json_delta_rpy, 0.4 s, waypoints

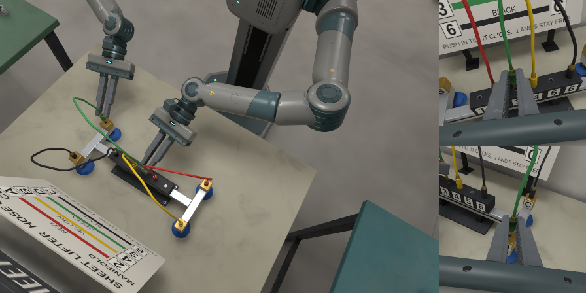R 738 -195 147, 83 30 -48, 34 -94 0, 12. L 807 18 150, 87 -10 -49, -11 -99 0, 12. Base. Camera 962 257 949, -38 -11 -92, -51 85 11

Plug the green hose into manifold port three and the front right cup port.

{"right": {"position": {"x": -0.1, "y": 0.5, "z": -20.7}, "grip": 0.00}, "left": {"position": {"x": -0.6, "y": -0.7, "z": -21.0}, "grip": 0.00}}
